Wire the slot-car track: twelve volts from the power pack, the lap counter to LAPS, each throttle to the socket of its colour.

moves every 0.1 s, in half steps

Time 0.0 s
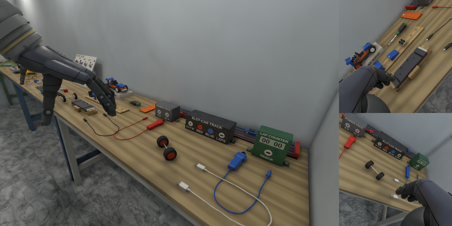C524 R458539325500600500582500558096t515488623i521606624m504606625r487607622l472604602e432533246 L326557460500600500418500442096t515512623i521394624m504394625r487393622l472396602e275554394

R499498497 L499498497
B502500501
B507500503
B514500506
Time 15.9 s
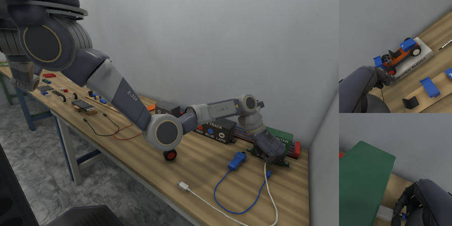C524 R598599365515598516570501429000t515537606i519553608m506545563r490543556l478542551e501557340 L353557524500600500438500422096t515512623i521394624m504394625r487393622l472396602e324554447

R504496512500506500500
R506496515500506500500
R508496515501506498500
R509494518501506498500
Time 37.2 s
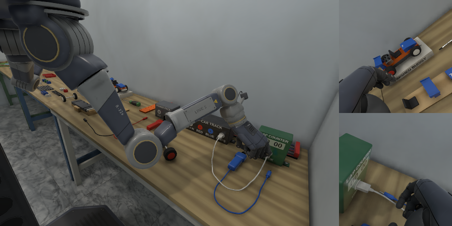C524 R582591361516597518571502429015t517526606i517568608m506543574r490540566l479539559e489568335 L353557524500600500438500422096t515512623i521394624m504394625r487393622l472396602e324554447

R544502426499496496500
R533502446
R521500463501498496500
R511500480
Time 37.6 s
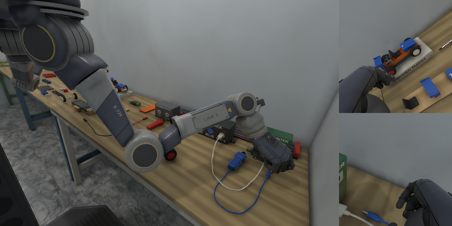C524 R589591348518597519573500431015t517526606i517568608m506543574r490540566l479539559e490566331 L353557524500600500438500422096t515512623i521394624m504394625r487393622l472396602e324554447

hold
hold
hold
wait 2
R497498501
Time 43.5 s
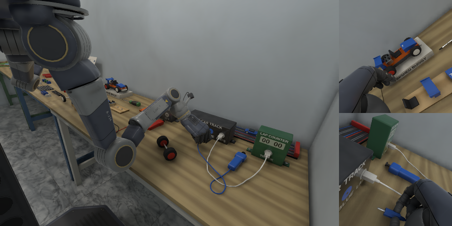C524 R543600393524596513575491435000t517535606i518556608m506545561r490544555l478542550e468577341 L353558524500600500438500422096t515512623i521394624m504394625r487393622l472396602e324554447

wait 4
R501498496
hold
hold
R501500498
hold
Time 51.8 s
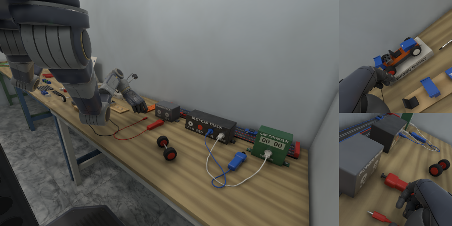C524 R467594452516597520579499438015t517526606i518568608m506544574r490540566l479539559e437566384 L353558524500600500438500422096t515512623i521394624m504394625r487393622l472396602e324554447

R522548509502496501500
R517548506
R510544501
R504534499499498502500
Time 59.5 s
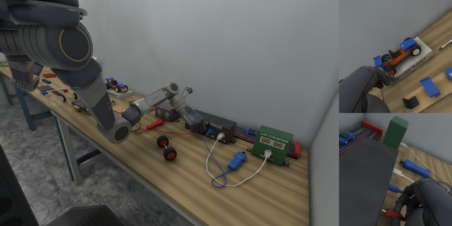C524 R541600413523597511570492429000t516535605i519556607m507546563r490543555l478542550e459573371 L353557524500600500438500422096t515512623i521394624m504394625r487393622l472396602e324554447

R509498516502508501500t506522487i505478483
R511496518501508498500t506524484i505477482
R508498515500508500500
R506498513500508500500t505524484
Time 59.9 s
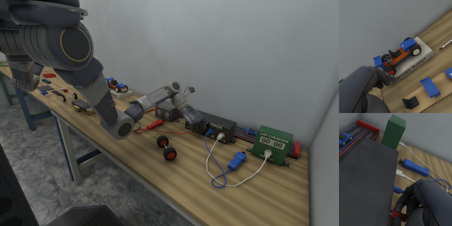C524 R543599415524597510565492424000t516536604i519555607m507546563r490543555l478542550e461571374 L353558524500600500438500422096t515512623i521394624m504394625r487393622l472396602e324554447

R506498506500510500500
R506496506500510500500
R508496509500510500500
R507496511500510500500
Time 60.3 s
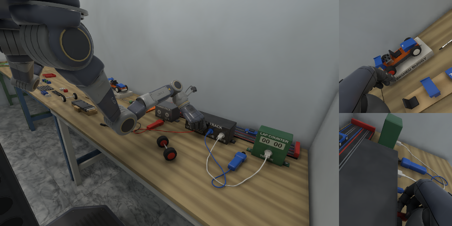C524 R543599417524597508559492420000t514537604i519556607m507546563r490543555l478542550e462568378 L353557524500600500438500422096t515512623i521394624m504394625r487393622l472396602e324554447

R507496511
hold
hold
R504498501503488499500
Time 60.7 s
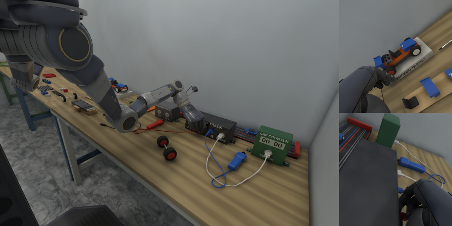C524 R544599417524597507557492418000t513537604i519556607m507546563r490543555l478542550e463567379 L353557524500600500438500422096t515512623i521394624m504394625r487393622l472396602e324554447

R503500499503476499500
R502500494500472500500
R499500491500474500500
R494500487500482500500
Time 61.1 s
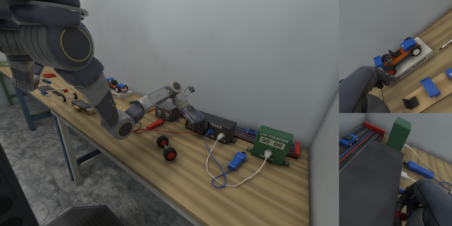C524 R544599416523597512570492429000t515537605i519556607m507546563r490543555l478542550e460572373 L353558524500600500438500422096t515512623i521394624m504394625r487393622l472396602e324554447

R487500481t506520488i505479484m500500499
R479500474502500501500t505518489i505480486
R471500467504502501500t505521487i505478483
R463502460505502504500t504518489i504481486
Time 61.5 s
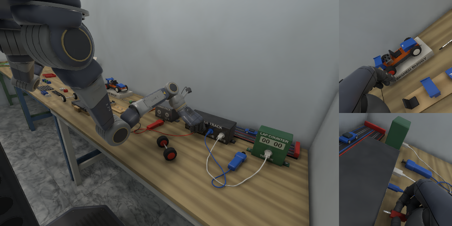C524 R540600412522597514572493431000t516536605i519556608m507546562r490543555l478542550e457575368 L353558524500600500438500422096t515512623i521394624m504394625r487393622l472396602e324554447

R458508456506500506500t503514493i503484490m500500499r500501499l500501499
R467522466506500506500t503510495i503488492
R482532479507502504500i502488492
R492534491m500500501l500500501
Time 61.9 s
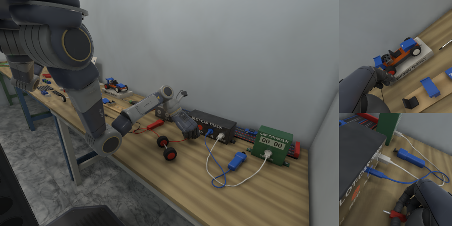C524 R533603405519597518572499431000t516535605i519556608m507546561r490544555l478543549e452578359 L353557524500600500438500422096t515512623i521394624m504394625r487393622l472396602e324554447

R497528497t502508496i502490494m500500501
R501516498t500503499i500496498l500500501
Rt500499500i500501500m500500499l500500499
Rt500498500i500502500
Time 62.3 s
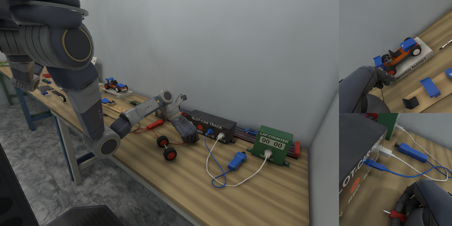C524 R532608405519596519572500430002t516534606i518557608m507546562r490544555l477543550e452579358 L353558524500600500438500422096t515512623i521394624m504394625r487393622l472396602e324554447

Rt500497501i500503500
Rt500496500i500504500
Rt500493502i499508500m500499505r500499502l501498503
Rt501493502m500498507r500499505l501498506
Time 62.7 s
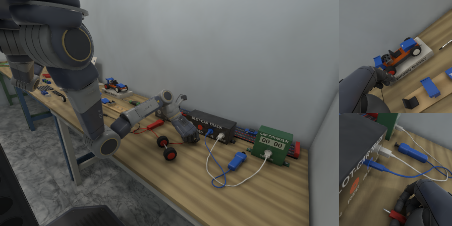C524 R532608405519596519572500430008t516530606i518562608m507545562r490544555l477542550e452579358 L353558524500600500438500422096t515512623i521394624m504394625r487393622l472396602e324554447

Rt501494501i499503500m500499506r500497508l501498505
R499502497t501496500m500500506r500498504l501499506
Rm500500506r500500502l501499504
Rm500500506r500500502l501499504
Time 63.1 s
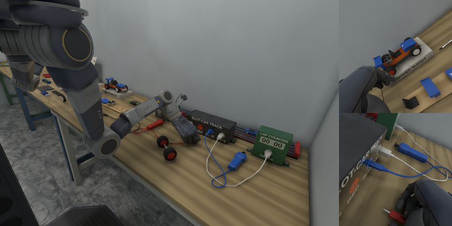C524 R532608405519596519572500430014t518526606i517565608m507544571r490541561l478540557e452579358 L353558524500600500438500422096t515512623i521394624m504394625r487393622l472396602e324554447

Rt499500500i500498499r500499505
Rt500507498i501492497m500500499r500499502l501500500
Rt500513496i502487494m500500497r500500498l500500497
Rt501515495i502487494r500500497l501500497
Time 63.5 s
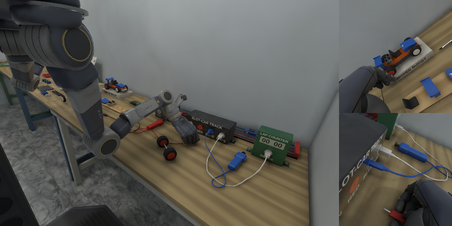C524 R532608405518597519572500430005t518531604i519558605m507544572r490540564l479539558e452579358 L353558524500600500438500422096t515512623i521394624m504394625r487393622l472396602e324554447

R497500495502502501500t500498502i499507503m499500502r500500502l500500502
R492500491502504501500t500495503i498510504m499500502r500499503l500500502
R489500490500506500500t500494503i498511503m500500502r500500502
R491502489499506502500t500495502m500500501r500500501l500500501
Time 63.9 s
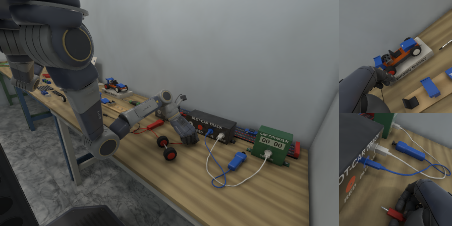C524 R531608404519596519570500429008t518531606i518563607m506544573r490540565l479539559e451579357 L353558524500600500438500422096t515512623i521394624m504394625r487393622l472396602e324554447

R494502492499504502500t499496501
Rt499497501i500501501
hold
Rt499499501i500499501
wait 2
R501504498t499500500i500498500
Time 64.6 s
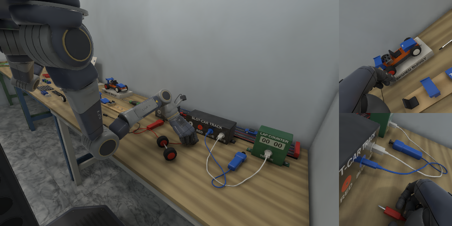C524 R530607403519597518569500427013t518527607i517567608m506544574r490540566l478539560e451579357 L353558524500600500438500422096t515512623i521394624m504394625r487393622l472396602e324554447

Rt499501500
hold
Rt499501500
Rt499501500i500499500
hold
Rt499501500
Ri500499500
Rt499501500
hold
Ri500499500
Rt500501500
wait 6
Rt501500500
hold
hold
Rt500499500
hold
Ri500501500
hold
Rt500499501
Ri499501500
hold
hold
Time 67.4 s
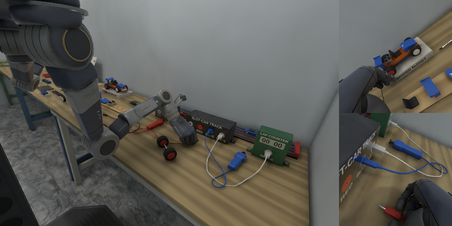C524 R530608403518597518569501427010t518530606i517565607m506544574r490540566l478539560e451579357 L353558524500600500438500422096t515512623i521394624m504394625r487393622l472396602e324554447

Rt499499501
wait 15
Rt499498500
hold
hold
Ri500499501
hold
hold
R501500498t499496501i499504501
R501498498i499505500
R501500498t499496501
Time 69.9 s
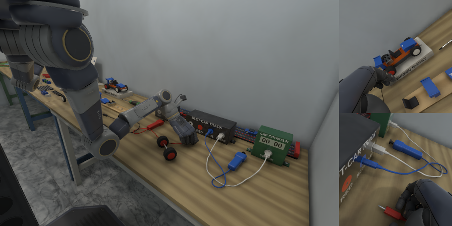C524 R530607403518597518569500427015t516526606i517567608m506544574r490540566l478539560e451579357 L353558524500600500438500422096t515512623i521394624m504394625r487393622l472396602e324554447

Ri500503500
Rt501503500i501496500
R499502497t501504500
Ri500495500
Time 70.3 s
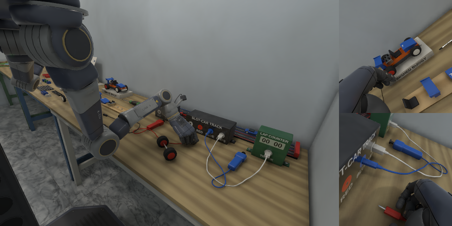C524 R530608403518597518569501427014t517526606i518566608m506544574r490540566l478539560e451579357 L353558524500600500438500422096t515512623i521394624m504394625r487393622l472396602e324554447

Rt501503500i500495500
Ri500495500
Rt500502500i500495500
Rt500503500i501495500
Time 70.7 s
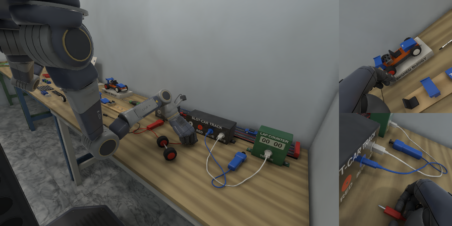C524 R530608403518597518569501427008t518529606i518561608m506544574r490540566l478539560e451579357 L353558524500600500438500422096t515512623i521394624m504394625r487393622l472396602e324554447

Rt500504500i501495500
Rt500504500i501495500
Rt500504500i500495500
Rt500504498i500496497
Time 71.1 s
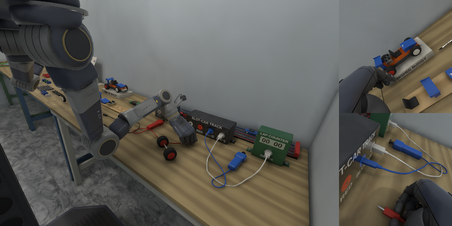C524 R530608403519597518569500427003t518533607i519557608m506544574r490540566l478539560e451579357 L353558524500600500438500422096t515512623i521394624m504394625r487393622l472396602e324554447

Rt502514492i503487490m500500498r500501498l501500498
Rt503523485i505479483m500500497r500500497
Rt502519488i504482487m500500497l501500497
Rt502515492i503484491m500500497r500500497
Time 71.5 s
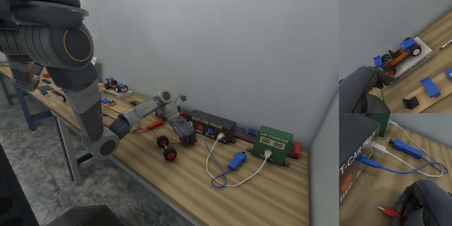C524 R530608403518597518569500427000t518535605i519555606m506544571r490540563l479539557e451579357 L353558524500600500438500422096t515512623i521394624m504394625r487393622l472396602e324554447

Rt501510496i502488495m500500497r500500497l501500497
Ri502488494m500500497
Rm500500497r500500497l500500498
Rm500500497l500500498
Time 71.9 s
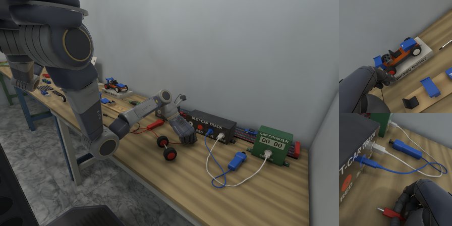C524 R530608403519597518569500427000t517535606i519556608m506544568r490540560l479539555e451579357 L353558524500600500438500422096t515512623i521394624m504394625r487393622l472396602e324554447

hold
Rt502511494m500500497r500501498l500501498
R501494496
R501484496500498500500
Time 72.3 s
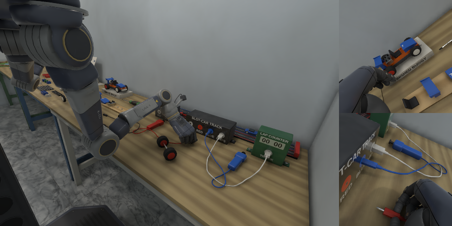C524 R530607403518597518569500427000t517535605i519556608m506544564r490541558l479540552e451579357 L353558524500600500438500422096t515512623i521394624m504394625r487393622l472396602e324554447

R503474497497496497500m500501499r499501499l500501499
R506468494494492492500
R509470492493490489500
R507476492494490492500r500501499l500501499
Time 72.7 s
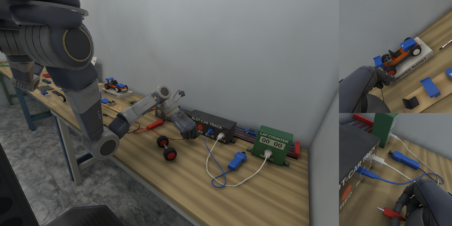C524 R531601402523596515573493432000t517535605i519556608m506545563r490542557l478541551e451579356 L353558524500600500438500422096t515512623i521394624m504394625r487393622l472396602e324554447

R504486493496494494500
R501494496
hold
hold
hold
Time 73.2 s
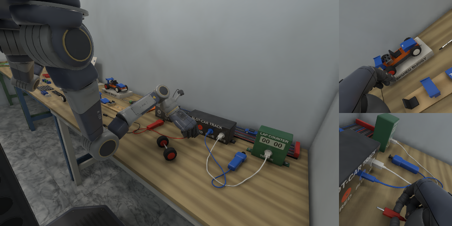C524 R532599402524596514574491433000t517535605i519556608m506545563r490542556l478542551e451579356 L353558524500600500438500422096t515512623i521394624m504394625r487393622l472396602e324554447

R511500510500498500500
R523500525500496500500
R532498536500496500500
R533498539500496500500
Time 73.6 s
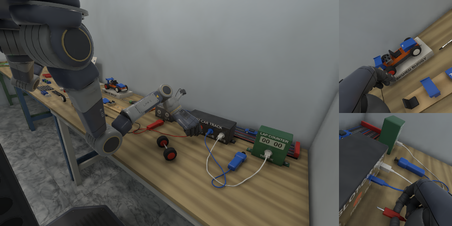C524 R536599407524596514575491435000t517535605i519556608m506545563r490542556l478542551e453578361 L353558524500600500438500422096t515512623i521394624m504394625r487393622l472396602e324554447

R528498530
R518498521
R511498512500500500500
R506500506500502500500
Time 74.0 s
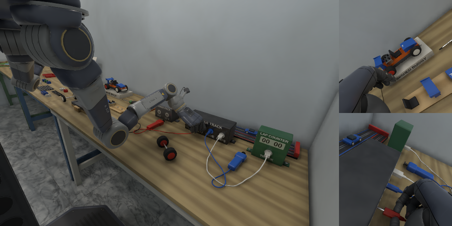C524 R540599412523596514576491435000t517535605i519556608m506545563r490542556l478542551e457575366 L353558524500600500438500422096t515512623i521394624m504394625r487393622l472396602e324554447

R504500506500508500500
R504498506500514500500
R504498506500510500500t503513494i503485490r500501500
Rt504516492i504483488
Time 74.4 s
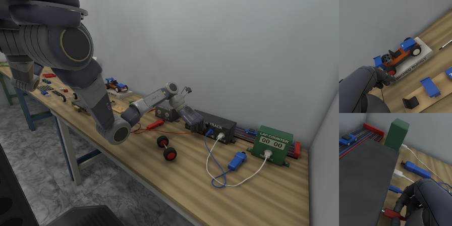C524 R541599413524596512571491430000t516535605i519556608m506545563r490542556l478542551e458574370 L353557524500600500438500422096t515512623i521394624m504394625r487393622l472396602e324554447

Rt504518490i504481486
Rt505521488i505479484
Rt506524484i506476480
R504500506502504501500
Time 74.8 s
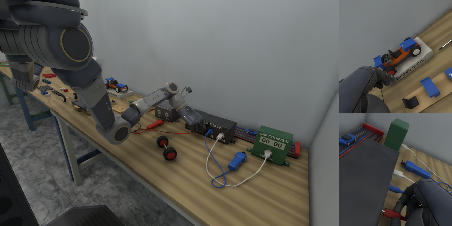C524 R541599413524596512571491430000t516535605i519555607m506545563r490543556l478542551e458574370 L353557524500600500438500422096t515512623i521394624m504394625r487393622l472396602e324554447

R506498508503508499500i506477481e503488522
R507498511501510498500
R508498509500508500500
R508498509500508500500
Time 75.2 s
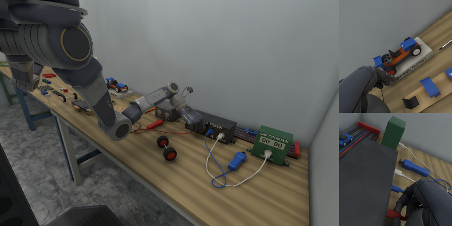C524 R542599414525596510566491426000t516536605i519555607m506545563r490543556l478542551e459572373 L353558524500600500438500422096t515512623i521394624m504394625r487393622l472396602e324554447

R508496509
R508498509502504501500
hold
hold
